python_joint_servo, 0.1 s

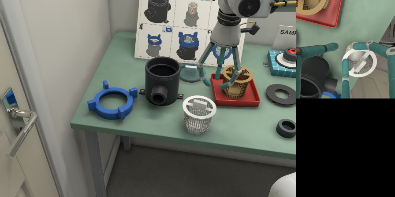R joints 112 40 -92 115 102 -92 -67, 557 -114 939, 1 -1 -100, -79 61 -1, 34, tips 0 -24 200, 20 12 199, -20 11 199. Torso joints 249. Camera -50 334 1518, 70 -26 -67, -34 -94 1
arm.servo_j([1.953, 0.700, -1.610, 2.011, 1.784, -1.608, -1.171])
arm.gripper.move(0.034)
arm.move_thumb(0.000, -0.024, 0.200)
arm.move_index(0.020, 0.012, 0.199)
arm.move_middle(-0.020, 0.011, 0.199)
torso.move(0.249)

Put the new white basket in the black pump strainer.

arm.servo_j([1.959, 0.614, -1.607, 2.053, 1.806, -1.580, -0.995])
arm.move_thumb(0.000, -0.024, 0.199)
arm.move_index(0.020, 0.011, 0.200)
arm.move_middle(-0.020, 0.012, 0.200)
torso.move(0.248)
